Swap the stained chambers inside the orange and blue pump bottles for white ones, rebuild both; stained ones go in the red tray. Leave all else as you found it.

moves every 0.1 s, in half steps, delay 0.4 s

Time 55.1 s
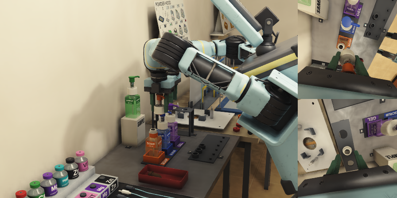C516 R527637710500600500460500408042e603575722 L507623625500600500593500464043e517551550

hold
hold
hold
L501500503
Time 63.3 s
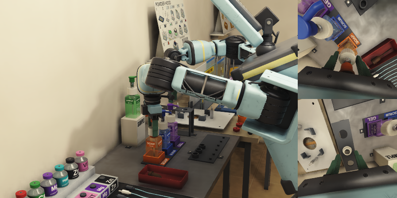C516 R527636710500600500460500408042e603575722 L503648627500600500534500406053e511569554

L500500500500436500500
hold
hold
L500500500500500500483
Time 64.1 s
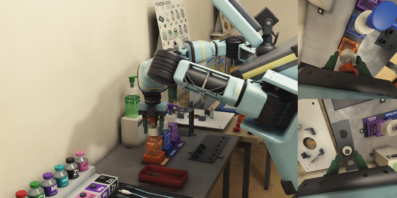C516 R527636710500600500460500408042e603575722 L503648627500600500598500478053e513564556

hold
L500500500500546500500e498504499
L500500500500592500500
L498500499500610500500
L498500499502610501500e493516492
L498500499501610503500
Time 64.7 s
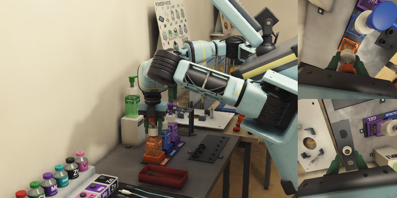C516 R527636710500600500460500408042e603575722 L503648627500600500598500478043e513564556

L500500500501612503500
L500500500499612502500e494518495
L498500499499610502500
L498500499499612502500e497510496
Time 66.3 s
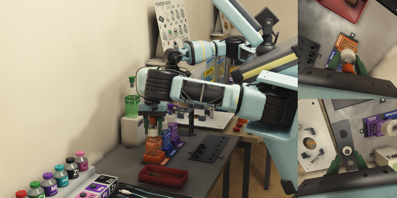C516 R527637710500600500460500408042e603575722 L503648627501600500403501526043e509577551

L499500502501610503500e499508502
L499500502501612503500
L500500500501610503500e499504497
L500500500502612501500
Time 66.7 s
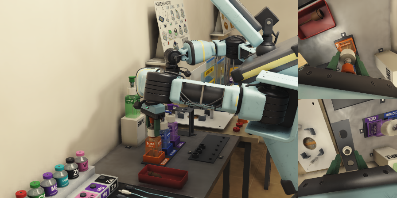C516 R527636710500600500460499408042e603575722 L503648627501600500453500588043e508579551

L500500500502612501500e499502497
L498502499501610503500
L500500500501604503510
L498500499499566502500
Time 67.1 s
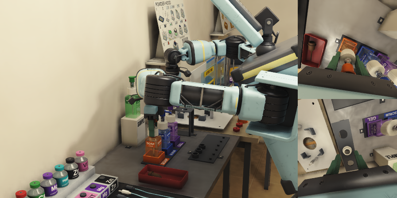C516 R527636710500600500460499408042e603575722 L503648627500600500532500595043e508581551

L497500501500524500500
L501500503500504500500
L502500501500492500500
L501500498500454500500e501488503
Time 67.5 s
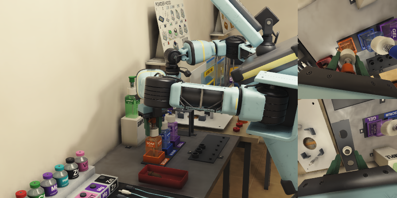C516 R527636710500600500460499408042e603575722 L503648627500600500591500542045e508583550

L500500500500414500500
L500500500500394500500
L500502500499390497500e501494503
L500500500499390497500
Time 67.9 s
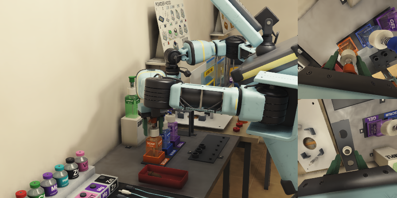C516 R527636710500600500460500408042e603575722 L503648627500600500594500534053e508583550

L500498500498388499500
L500500500500388500500e502488501
L500500500500388500500
L500500500500390500500
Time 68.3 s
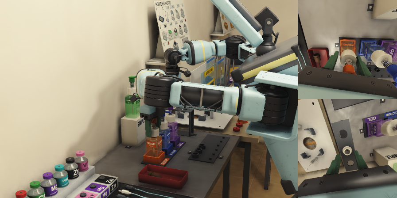C516 R527636710500600500460500408042e603575722 L503649627500600500549500587053e508581551

L500502500499390497500e501494503
L500500500499390497500
L500500500498390499500
L500498500500388500500e503486504
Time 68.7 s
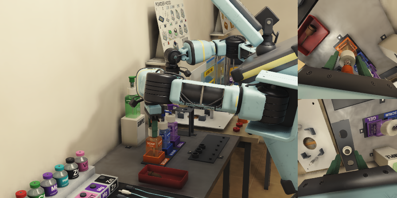C516 R527636710500600500460499408042e603575722 L503648627500600500470500595053e509579551

L500500500500388500500
L502500501501388498500
L502502501499390497500e503490504
L500500500498390499500
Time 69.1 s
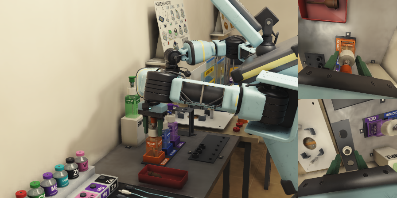C516 R527636710500600500460500408042e603575722 L503648627500600500410500543053e509578551

L500498500500390500500e503486504
L500500500500390500500
L500500500501388498500e504480504
L500498500501390498500
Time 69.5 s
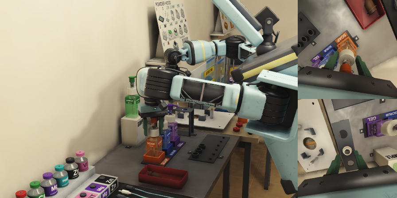C516 R527637710500600500460500408042e603575722 L503649627500600500407500464053e509576552

L500500500498390499500
L500502500498390499500e506486505
L500500500500388500500
L500498500501388498500
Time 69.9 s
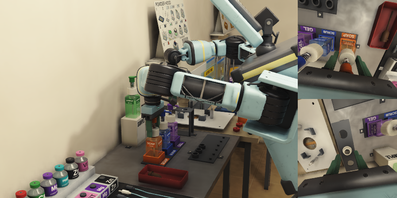C516 R527636710500600500460500408042e603575722 L503648627500600500463500407053e510572553

L501502498501388498500e506482505
L500500500500390500500
L502500501498398499500
L500500500498434499500
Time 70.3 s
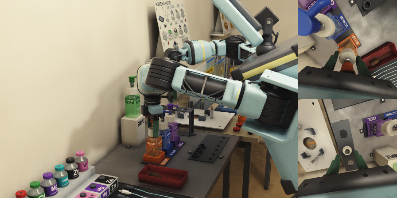C516 R527636710500600500460499408042e603575722 L503648627500600500542500409053e511569554

hold
hold
L500498500502500501483
hold
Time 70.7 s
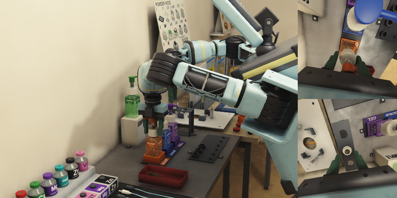C516 R527636710500600500460499408042e603575722 L503648627500600500594500466053e512566555

L500500500
hold
hold
L500500500500500500493
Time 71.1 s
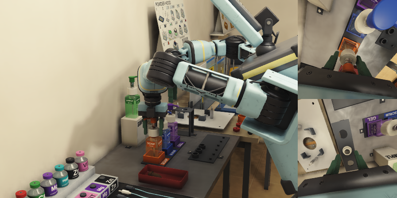C516 R527636710500600500460499408042e603575722 L503648627500600500597500477049e513565555

L500500500500500500504
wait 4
L500500500500546500500e498504499
L500500500500592500500
L497500501500612500500e493520496
L498502499500612500500
L500502500501612503500e495514493
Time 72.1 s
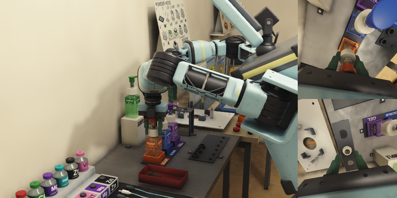C516 R527636710500600500460499408042e603575722 L503648627500600500597500474043e513565555

L500500500501612503500
L498500499499612502500e496512494
L498500499499610502500
L498502499499614502500e496514494
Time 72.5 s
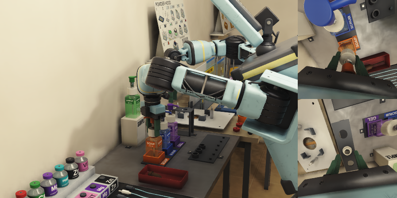C516 R527636710500600500460500408042e603575722 L503649627501600500548500412043e511569554

L498502499501614503500
L498502499499612502500e497512496
L498502499499612502500
L498502499499612502500e499508502
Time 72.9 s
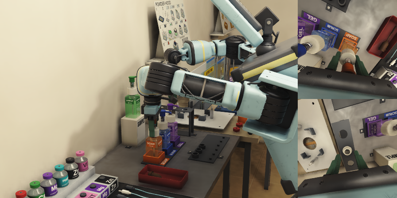C516 R527636710500600500460499408042e603575722 L503649627500600500467500405043e510572553

L499500497501612503500
L499502497501612503500
L498502499501614503500e498508499
L498502499499612502500
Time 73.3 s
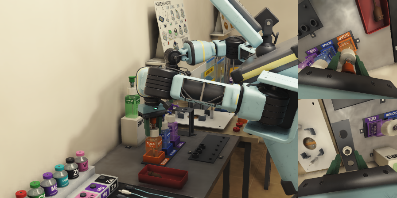C516 R527636710500600499460499408042e603575722 L503649627501600500408501461043e509576552

L500502500498612504500
L498502499501612503500e498510499
L498502499501606503500
L498502499501588503500
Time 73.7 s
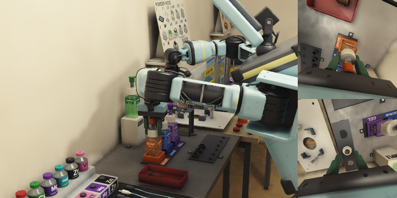C516 R527637710500600500460500408042e603575722 L503649627501600501409501541043e509578551

L498502499501568503500e500498500
L497500501499556502500
L497500501499554502500
L497502501501554503500
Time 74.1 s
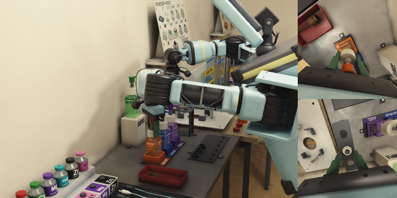C516 R527636710500600500460499408042e603575722 L503649627500600500465500594043e508580551

L498502499502554501500
L498502499500540500500
L498502499499526502500
L500502500499520502500
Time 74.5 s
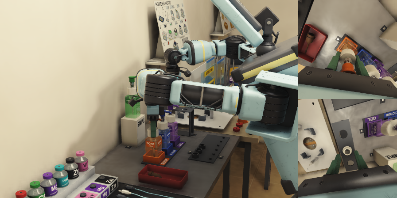C516 R527636710500600500460499408042e603575722 L503649627500600500506500600043e508581551

L500502500499520502500
L500500500500496500500
hold
hold
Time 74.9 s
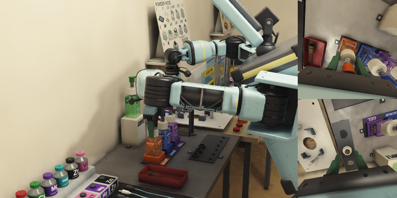C516 R527636710500600500460499408042e603575722 L503649627500600500531500595043e508582550

hold
hold
L500500500500498500517
hold
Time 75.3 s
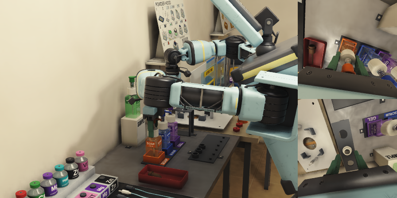C516 R527636710500600500460500408042e603575722 L503649627500600500531500595042e508582550

hold
hold
L500496500500508500500
L500488500500522500500
L500472500500530500500
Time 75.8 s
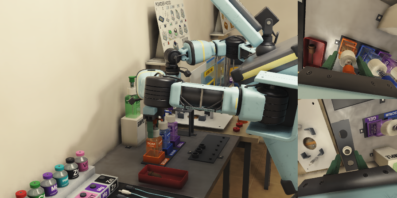C516 R527636710500600500460500408042e603575722 L503649627500600500530500595059e508582550

L500452500500534500500
L500434500500536500500e504466497
L500420500500536500500e505458498
L505418509500534500500e509458509
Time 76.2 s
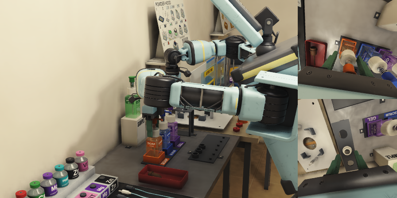C516 R527636710500600500460500408042e603575722 L503647627500600500540500592059e508582550

L514426527500534500500
L522448546500536500503
L530478566498536499500
L534498575500534500500
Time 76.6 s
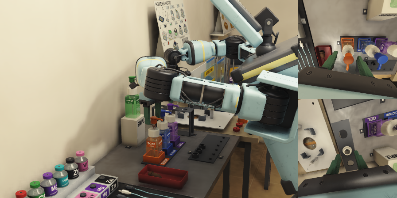C516 R527636710500600500460500408042e603575722 L503632627500600500562500578059e509576550

L532506570500534500500e527504571
L524504554500534500500
L515502537501534503500
L508500520501528503500
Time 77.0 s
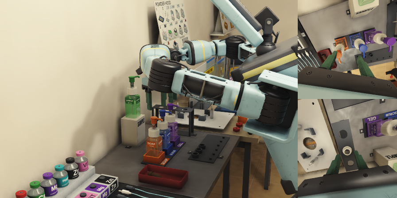C516 R527636710500600500460500408042e603575722 L508623638501600500581500559062e512571559

L503500508500516500500
hold
hold
hold
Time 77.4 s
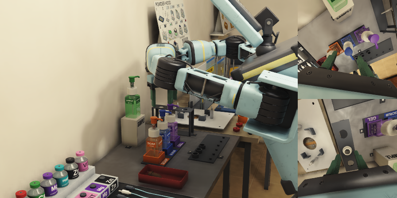C516 R527636710500600500460500408042e603575722 L512624649500600500593500537062e517572571

hold
hold
L498500499
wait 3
L500512500
L500528500500502500500
L500554500
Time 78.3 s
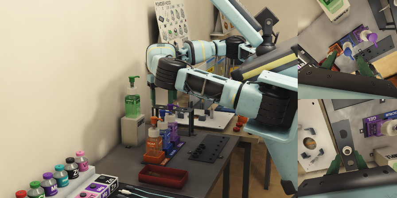C516 R527636710500600500460500408042e603575722 L512624649500600499594500533062e518573572

L500574500500502500495e494534499
L502586501500504500500e495540497
L500582500e496542500
L500564500500502500500e498532504
L500538500502502501500
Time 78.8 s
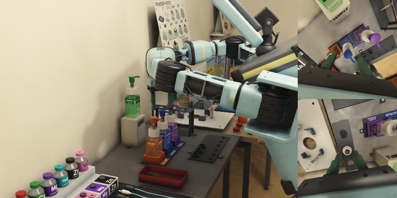C516 R527636710500600500460499408042e603575722 L512630649500600499595500533062e517576572

L502518501502502501500
hold
hold
L500498500500500500475
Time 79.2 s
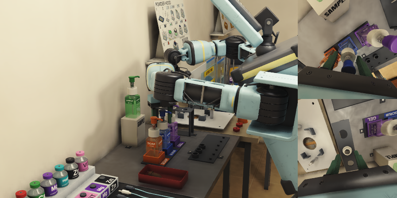C516 R527637710500600500460500408042e603575722 L512647649500600499595500531057e516584573

hold
hold
hold
hold
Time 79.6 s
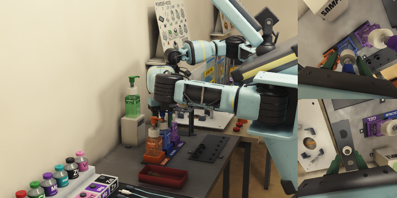C516 R527636710500600500460499408042e603575722 L513649649500600500595500530057e516585572

hold
L500500500500456500500
L500500500500410500500e501494503
L498500499498390499500
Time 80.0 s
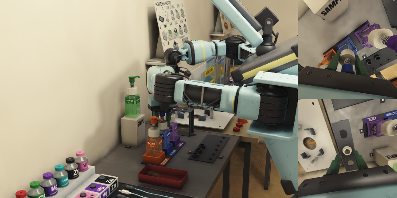C516 R527636710500600500460500408042e603575722 L513649649500600500595500530043e516585572

L498500499498390499500
L500498500500390500500e500492500
L500498500500390500500
L500500500501392498500e500492500
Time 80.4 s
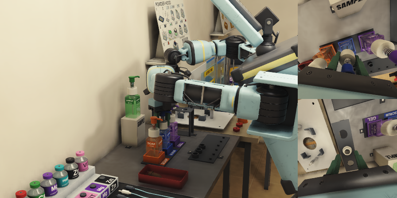C516 R527636710500600500460499408042e603575722 L513649649500600500575500566043e516585572

L500500500501392498500
L499500502501390498500e501490498
L499500502501390498500
L501500503500390500500
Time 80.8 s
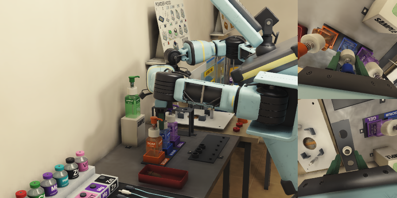C516 R527636710500600500460500408042e603575722 L513649649500600500505500600043e516584572

L501500503500392500500e503488499
L499500502501390498500
L499498502501390498500
L499500502503390499500e500490500
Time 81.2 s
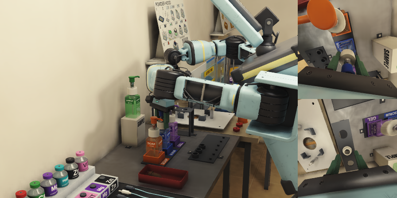C516 R527636710500600500460500408042e603575722 L512649649500600500431500573043e516582573

L499500502502390501500
L499500502502390501500
L499500502502390501500e503484499
L499500502503390499500
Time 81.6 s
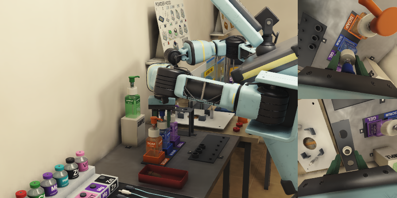C516 R527636710500600500460500408042e603575722 L513648649500600499400500501043e517580573

L499500502503392499500
L499500502500390500500e505484503
L499500502500390500500
L499500502500390500500
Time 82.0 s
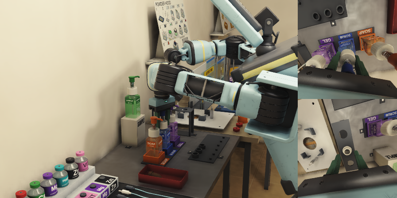C516 R527636710500600500460499408042e603575722 L513648649500600499431499428043e518578574

L497500501502392501500e504484502
L498500499500392500500
L498500499500390500500
L498500499500390500500e504482504
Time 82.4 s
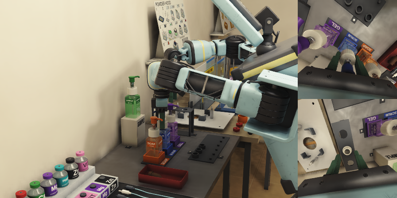C516 R527636710500600500460499408042e603575722 L513648649500600499504499400043e519575575

L500500500500398500500
L500500500499436502500
hold
L500500500500496500500
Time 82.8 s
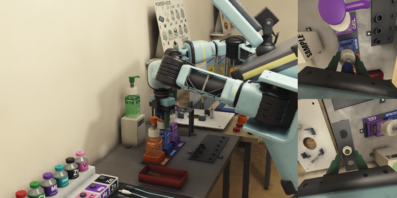C516 R527636710500600500460499408042e603575722 L513648649501600500575499434043e519572575

hold
L500500500500500500510
hold
hold
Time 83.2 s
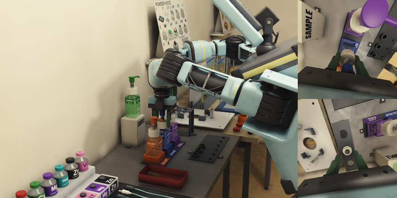C516 R527636710500600500460499408042e603575722 L513648649500600500594500467043e520570576

hold
L500500500500508500500
L500500500500546500500
L500500500500586500500e495510497
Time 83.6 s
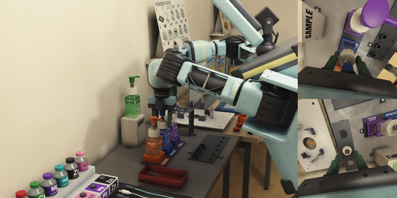C516 R527636710500600500460500408042e603575722 L513648649500600500594500467053e520570576

L498500499502606501500
L498500499501612503500
L499500502501612503500e496510498
L500500500500610500500
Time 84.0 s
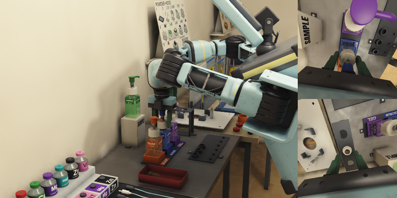C516 R527636710500600500460500408042e603575722 L513648649500600500585500447053e520571575

L500500500500610500500
L500502500500612500500e496512498
L500500500500612500500
L500498500501612503500
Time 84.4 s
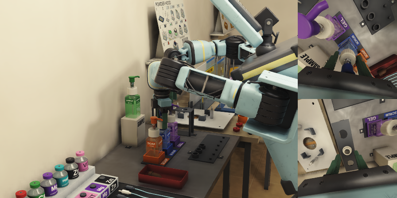C516 R527636710500600500460499408042e603575722 L512648649499600500519500402053e519574574

L500500500501612503500e496514496
L500500500500610500500
L500500500500610500500e498508499
L500502500502612501500
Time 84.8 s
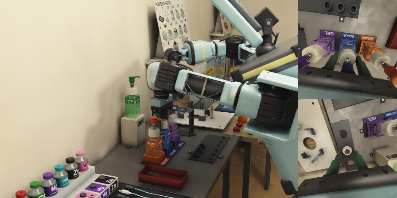C516 R527636710500600500460499408042e603575722 L512648649500600500441500419053e518576574

L500500500501612503500
L500500500499612502500e500508500
L500500500500612500500
L500500500500612500500e500502500
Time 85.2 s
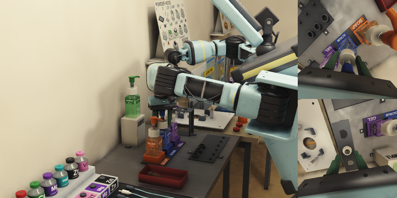C516 R527637710500600500460500408042e603575722 L513648649500600500401500487053e517579573

L498502499500612500500
L499498502501612503500
L500500500502612501500e498508499
L500500500502612501500
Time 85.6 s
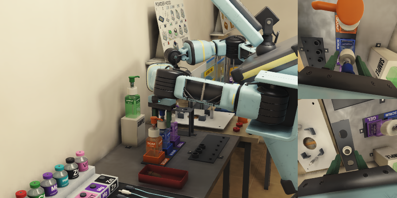C516 R527636710500600500460499408042e603575722 L513648649500600500423500564053e516581573

L500500500502610501500
L500500500499610502500e500506500
L500500500499612502500
L502500501502604501500e499500497
